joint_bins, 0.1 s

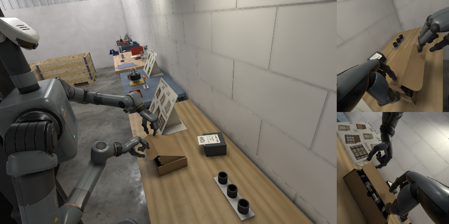R joints -14 28 -62 123 -65 -59 60, 382 -21 954, 56 -11 -82, 80 30 51, 17, tips 17 23 124, 26 69 125, 6 44 75, -13 40 67. L joints 15 61 -37 127 60 -53 9, 463 126 948, -12 -12 -99, -68 73 -1, 18, tips 17 -22 123, 26 -69 125, 6 -44 75, -13 -40 67. Torso joints 748. Base. Camera 273 -745 1548, 30 83 -48, 91 -40 -13

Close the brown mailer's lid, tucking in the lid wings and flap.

129 129 130 120 126 132 136 44 128 128 128 128 128 128 128 128 128 128 128 128 128 128 128 128 128 128 128 46 128 128 128 128 128 128 128 128 128 128 128 128 128 128 128 128
